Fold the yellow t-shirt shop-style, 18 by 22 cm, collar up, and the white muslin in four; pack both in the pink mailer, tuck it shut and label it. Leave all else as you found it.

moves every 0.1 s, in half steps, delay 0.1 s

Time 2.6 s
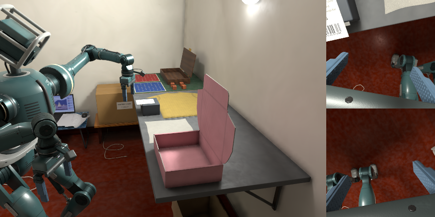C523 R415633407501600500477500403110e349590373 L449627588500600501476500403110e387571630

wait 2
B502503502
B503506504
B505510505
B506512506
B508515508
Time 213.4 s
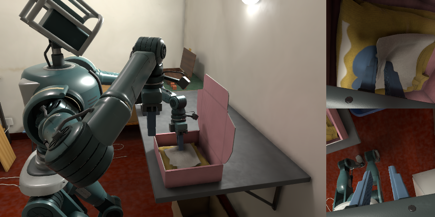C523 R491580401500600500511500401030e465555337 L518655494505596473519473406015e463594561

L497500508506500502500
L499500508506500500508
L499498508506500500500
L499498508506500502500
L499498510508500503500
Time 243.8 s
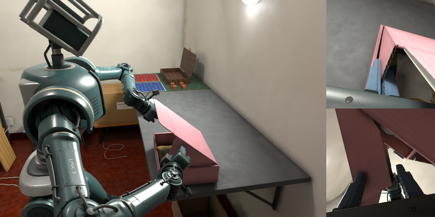C523 R512627445515517597437577496059e460595335 L506631513577563511515498401003e445587579

R499484497502492501500
R500484500503494499515
R501482503503494499500
R499482504502494501500
R499490508
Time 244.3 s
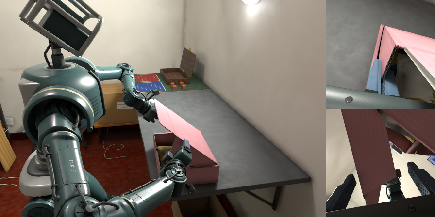C523 R512623444509516598438578493092e461594335 L506631513577563511515499401003e445587579

R499498515
R500502525
R502504532500500500497
R502504532
R502504526500500500497
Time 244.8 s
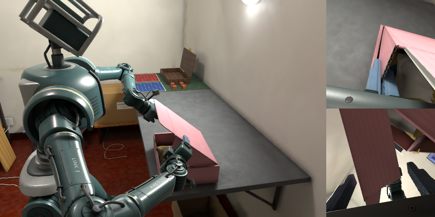C523 R512622450507515599437578493089e464596338 L506631513577563511515499401003e445587579

R501504515
R501502504500500500497
R500500500
hold
hold
R503498499500500500496
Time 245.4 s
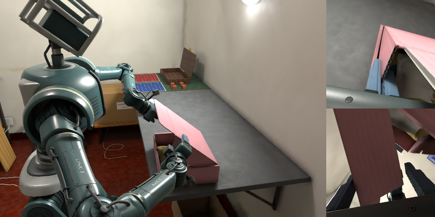C523 R512623453507515599437578493083e466598339 L506631513577563511515499401003e445587579

R504496499
R504496499500500500496
hold
R500500500500500500496
hold
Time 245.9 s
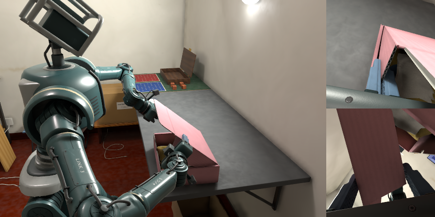C523 R513622453507515599437578493075e466598340 L506631513577563511515499401003e445587579

R500500500500500500496
hold
R500500500500500500496
hold
R500502500500500500505
hold
hold
L500502500499500502517
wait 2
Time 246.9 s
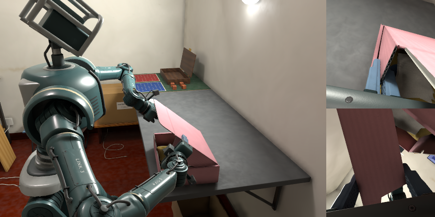C523 R513622453507515599438578493070e466598340 L506632513577563511515499401009e445587579

hold
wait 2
L500502500
L494506500
L488510498500500500503
L484514499
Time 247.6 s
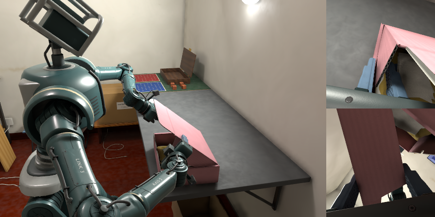C523 R513622453507515599438578493070e466598339 L506632513576564511515499401020e445588579

L484516499500500500504
L487514500
L489512507
L494508517
L499504529502502501500e473484518
